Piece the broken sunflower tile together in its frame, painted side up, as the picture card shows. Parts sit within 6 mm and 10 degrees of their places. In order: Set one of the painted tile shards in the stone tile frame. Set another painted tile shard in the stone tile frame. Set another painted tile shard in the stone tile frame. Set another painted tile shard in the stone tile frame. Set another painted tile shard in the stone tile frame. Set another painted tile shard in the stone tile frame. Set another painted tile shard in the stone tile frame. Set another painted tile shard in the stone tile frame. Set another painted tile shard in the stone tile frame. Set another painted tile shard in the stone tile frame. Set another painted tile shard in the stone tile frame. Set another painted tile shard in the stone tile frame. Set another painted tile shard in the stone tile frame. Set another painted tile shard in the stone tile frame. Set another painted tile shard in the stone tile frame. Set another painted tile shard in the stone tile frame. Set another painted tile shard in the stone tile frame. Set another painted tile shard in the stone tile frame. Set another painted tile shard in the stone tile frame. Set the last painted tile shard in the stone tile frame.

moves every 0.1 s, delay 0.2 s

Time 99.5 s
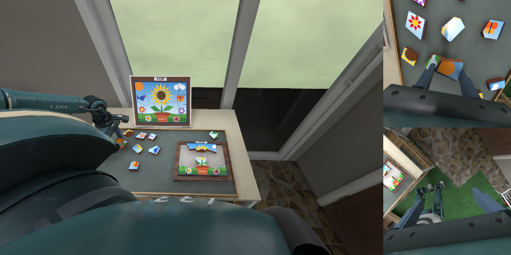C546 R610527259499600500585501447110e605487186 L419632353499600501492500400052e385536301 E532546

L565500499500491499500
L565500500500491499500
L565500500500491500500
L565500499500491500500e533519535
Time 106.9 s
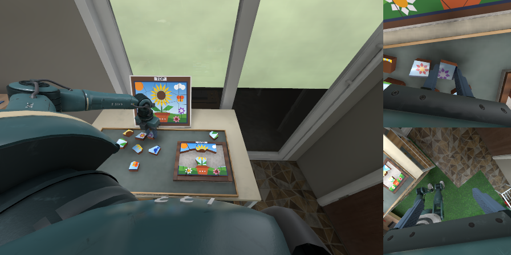C546 R610527259499600500585501447110e605487186 L449639372500600501593500462034e403550323 E532546

L533482485500496500500
L547490478500494500500
L557496473500493500500
L562500471499493500500
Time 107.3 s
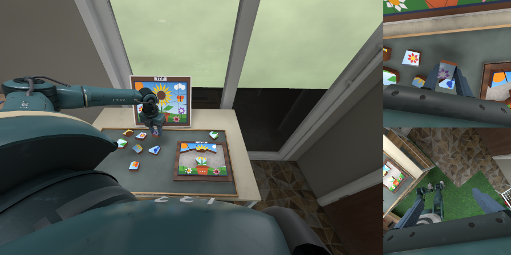C546 R610527259499600500585501447110e605487186 L461632366500600501595501467034e405550325 E532546

L562500471499493500500e533512520
L562500470500493500500e537511520
L561500471500493500500e542512519
L562500471500493499500
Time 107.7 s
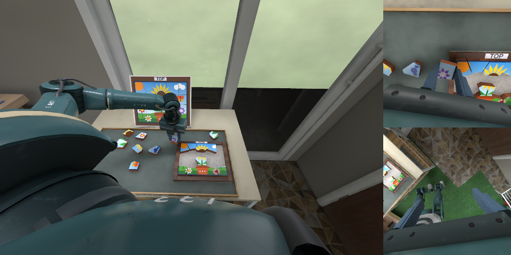C546 R610527259499600500585500447110e605487185 L487632354499600500597501477034e419556333 E532546

L562500471500493499500
L562500470500493500500
L559501471500493500500
L552504474500494500500
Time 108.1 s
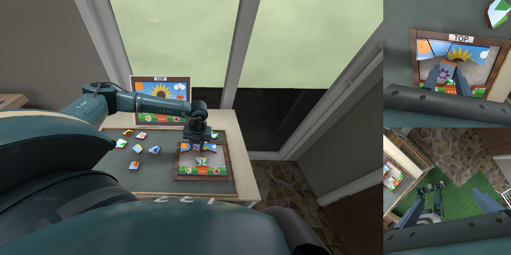C546 R610526259499600500585500447110e605487186 L513632342499600500599501487034e440562338 E532546

L543509479499495500500
L532510485500496500500
L522508490500497499500
L512505494
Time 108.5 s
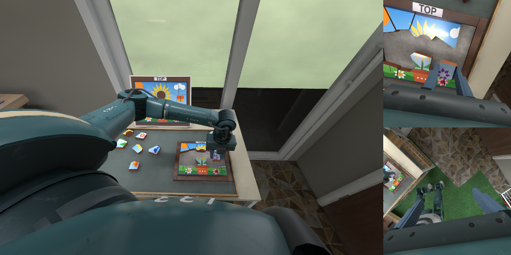C546 R610526259499600500585501447110e605487186 L531635333498600500600502495034e458567338 E532546

L506503496
L503501498
hold
hold
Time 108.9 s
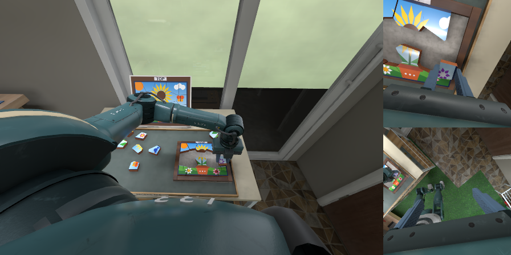C546 R610526259499600500585501447110e605487186 L535636331499600500600501496034e462569337 E532546

hold
L499501501501499501500
L499502502
L499503502
L499505501
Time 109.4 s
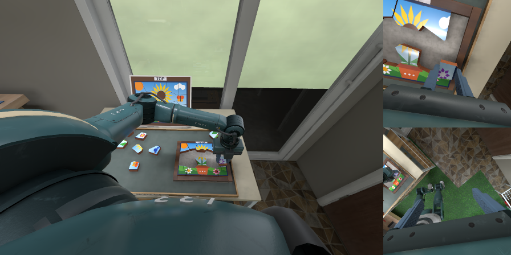C546 R610526259499600500585501447110e605487186 L535636331498600501600502497034e462569337 E532546

L500506500
L500505500
L500504500
L500505500
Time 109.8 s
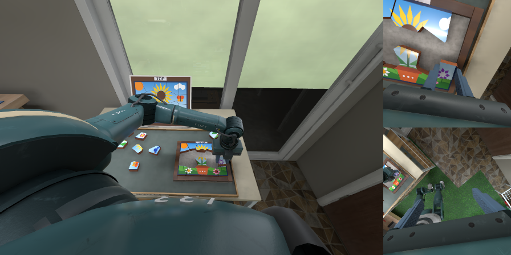C546 R610526259499600500585501447110e605487186 L535639331498600501600502497034e462570337 E532546

L501505499e502499500
L501505499
L502504499
L501505499
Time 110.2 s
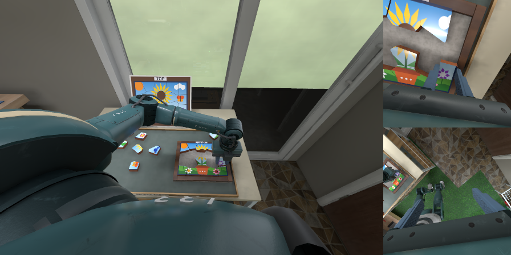C546 R610527259499600500585501447110e605487186 L535641331498600501600502497034e463570337 E532546

L500504499
hold
hold
L500500500500500500510
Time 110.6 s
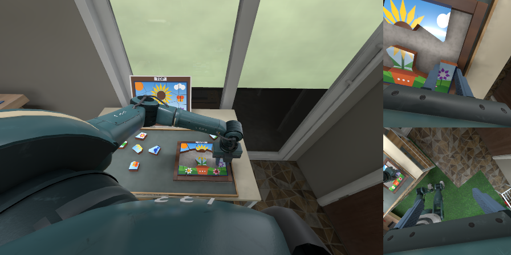C546 R610527259499600500585501447110e605487186 L535642331499600501600501497034e463571336 E532546

L500500500500500500506
hold
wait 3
L500492500
L499483500
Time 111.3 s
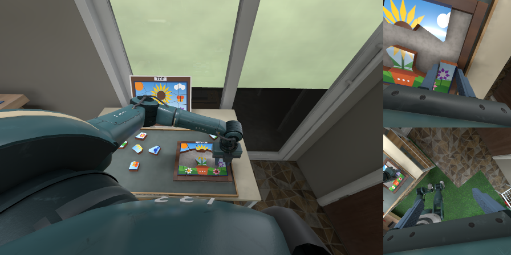C546 R610527259499600500585501447110e605487185 L535642331499600501600501497040e463571336 E532546

L495480500500501500500
L488483499500502500519
L476490497500505500500
L464496495500508500500
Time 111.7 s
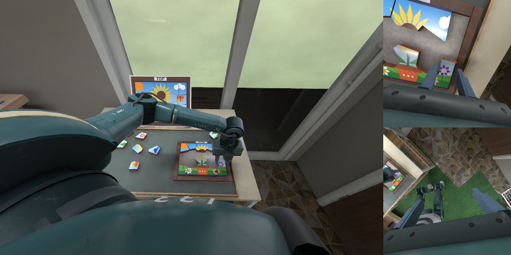C546 R610527259499600500585501447110e605487186 L533636331499600501600501496042e460567338 E532546

L449500492500512500500
L437501491500514500500
L432501489500515501500
L432500489499516501500
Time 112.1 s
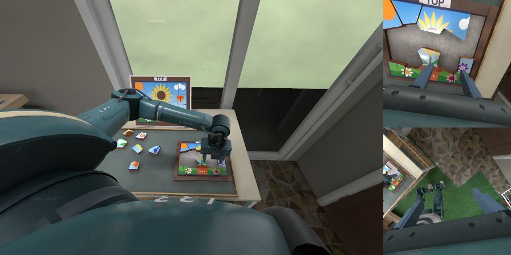C546 R610527259499600500585501447110e605487185 L516634328499600501598501482059e441564338 E532546

L432500490499516500500
L432500490499515500500
L432500489500515501500
L432500490500515501500
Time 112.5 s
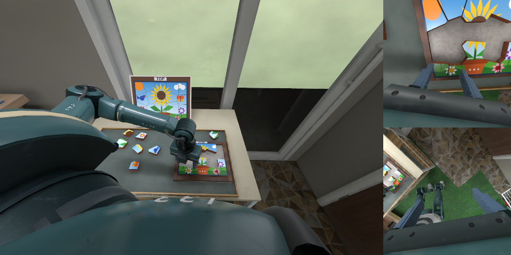C546 R610527259499600500585501447110e605487185 L488634324500600501592501461059e413557329 E532546

L432500490500516500500
L431500490500516500500
L431500489499515501500
L432500490499515501500e469460446
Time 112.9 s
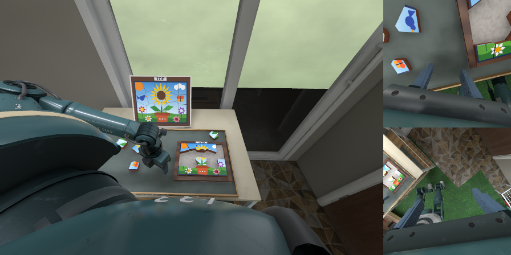C546 R610527259499600500585501447110e605487185 L460634320500600501581501441059e391543310 E532546

L432500490499516500500e478462446
L432499490500516500500
L431499489500515501500
L433500489500515501500
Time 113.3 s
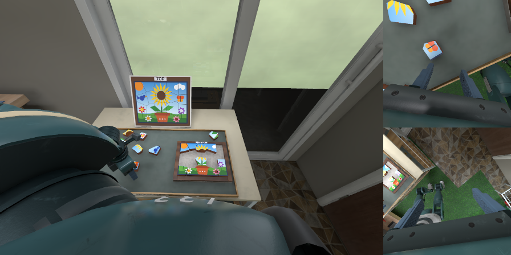C546 R610527259499600500585501447110e605487186 L431635315500600500566500425059e381527289 E532546

L441505491499514500500
L452509493499512500500
L465510495500509500500e501496499
L475508496500506500500
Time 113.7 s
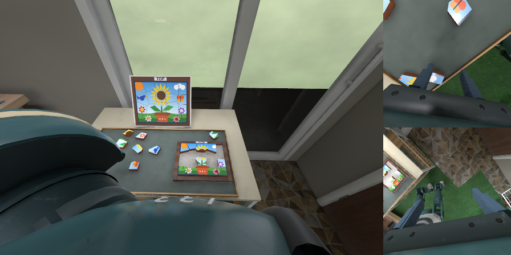C546 R610527259499600500585501447110e605487186 L405636311500600500550500414059e382516282 E532546

L485505498500503500500
L493503499
L498502499
hold
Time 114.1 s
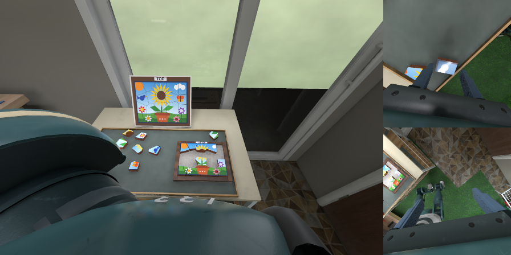C546 R610527259499600500585501447110e605487186 L396639310501600500544500410059e382516282 E532546

hold
hold
L500506501500501500500
L500511501
L500513501
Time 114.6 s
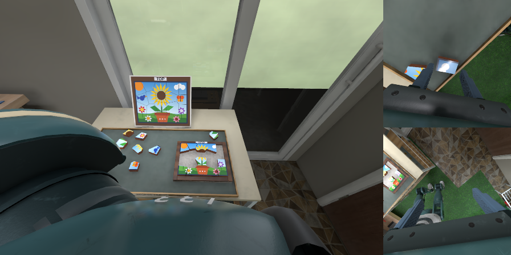C546 R610527259499600500585501447110e605487186 L396639310500600500544500410059e382516282 E532546

L500511501
L500507500
L500503500
hold
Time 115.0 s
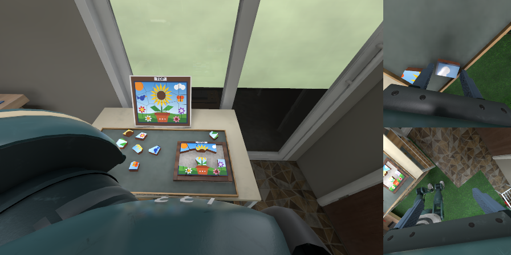C546 R610527259499600500585501447110e605487185 L396644310500600500543500410059e382520286 E532546

hold
L500500500500500500483
hold
hold
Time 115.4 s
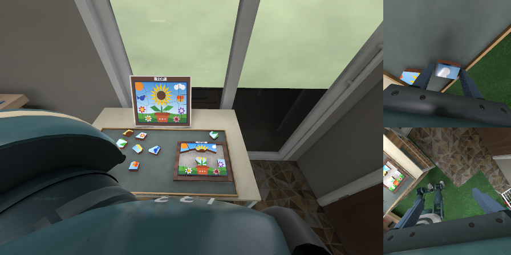C546 R610527259499600500585501447110e605487185 L396645310500600500543500410055e382520286 E532546

hold
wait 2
L500490500500500500490
L501481500
L505476501500501501500
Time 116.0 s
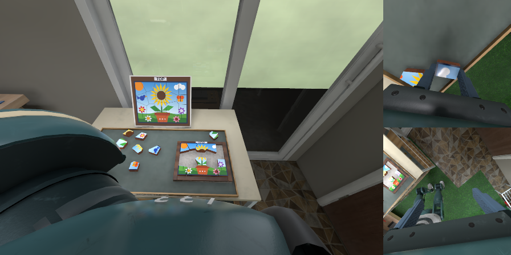C546 R610527259499600500585501447110e605487185 L396644310500600500543500410049e382519285 E532546

L511476503
L522478507500502500500
L534482511500503499500
L547489515500505500500
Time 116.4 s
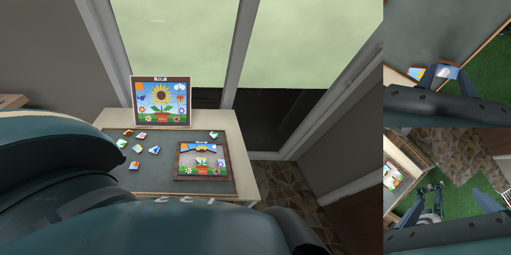C546 R610527259499600500585501447110e605487186 L399635311499600500542501409049e383513280 E532546

L557496518500506500500e497524520
L562500519500506500500
L562501519500506499500
L562501519500506499500
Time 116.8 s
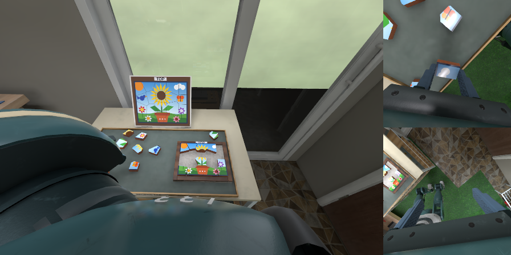C546 R610527259499600500585501447110e605487186 L419631317500600500535500406049e382521287 E532546

L563500519500506499500
L563500518501506500500
L563500519501506500500
L562501519500506500500
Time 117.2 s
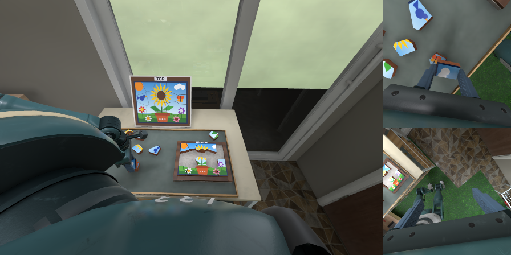C546 R610527259499600500585501447110e605487185 L445631325500600500527500404049e388537305 E532546

L562500518500506499500
L562500518500506499500e546533539
L562500518501506500500e550529536
L563500519501506500500e554526532
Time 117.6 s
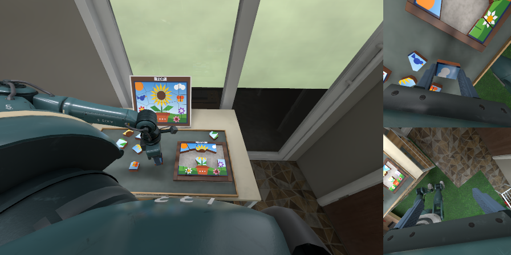C546 R610527259499600500585501447110e605487185 L471631332500600500518500402049e404553323 E532546

L562500518500506500500e556521527
L562500518500506500500e558516523
L562500518501506499500
L562500518501507499500
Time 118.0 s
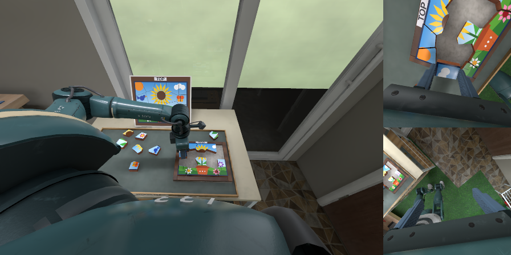C546 R610527259499600500585500447110e605487185 L497631340499600500509500400049e427563334 E532546

L560501518500506500500
L553504516500505500500
L544508513501505499500
L532509510501504499500
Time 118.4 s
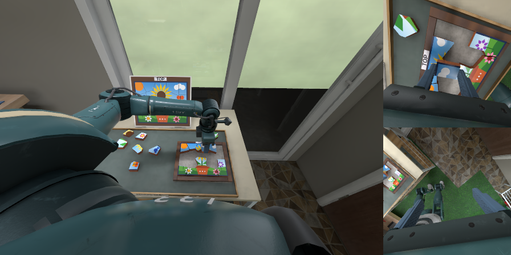C546 R610527259499600500585500447110e605487185 L522631348499600500500500400049e452566338 E532546

L521508507
L512506504
L506504502500501500500
L502502501
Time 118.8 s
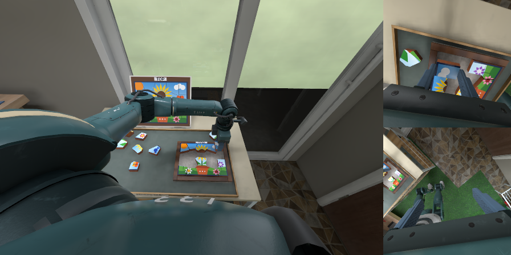C546 R610527259499600500585501447110e605487185 L535634351499600501496501400049e463568337 E532546

hold
hold
hold
L500500501
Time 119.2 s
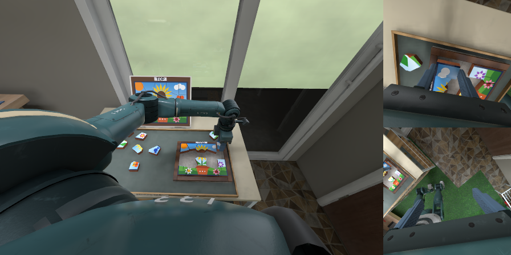C546 R610527259499600500585501447110e605487185 L536635352499600501495501400049e464568337 E532546

L500500502500500499500
L500501502
L499502501
L500503500
L500505500
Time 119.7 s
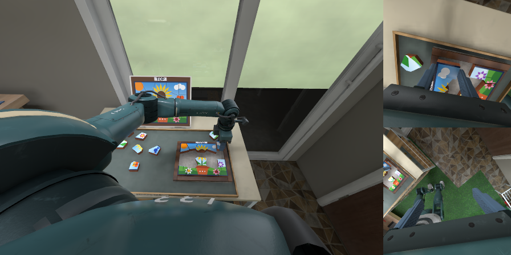C546 R610527259499600500585501447110e605487185 L536636352500600501495501400049e463568337 E532546

L500505499
L500505499
L500505500
L500505500
